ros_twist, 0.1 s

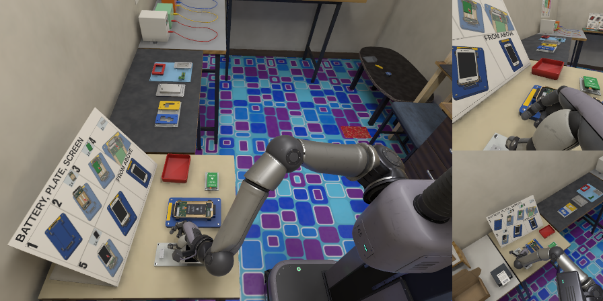R 627 -45 49, 72 -1 -70, -1 -100 0, 16, tips 12 19 104, 13 60 105, 5 36 62, -8 33 55. Base. Camera 507 259 802, -4 -65 -76, -100 2 4

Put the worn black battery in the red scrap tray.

twist: {linear: {x: -0.130, y: -0.160, z: -0.010}, angular: {x: 0.00, y: 0.00, z: 0.00}}
gripper: {position: 0.016}
thumb: {thumb_x: 0.000, thumb_y: 0.000, thumb_z: 0.000}
index: {index_x: 0.000, index_y: 0.000, index_z: 0.000}
middle: {middle_x: 0.000, middle_y: 0.000, middle_z: 0.000}
ring: {ring_x: 0.000, ring_y: 0.000, ring_z: 0.000}
cmd_vel: {linear: {x: 0.000, y: 0.000}, angular: {z: 0.00}}
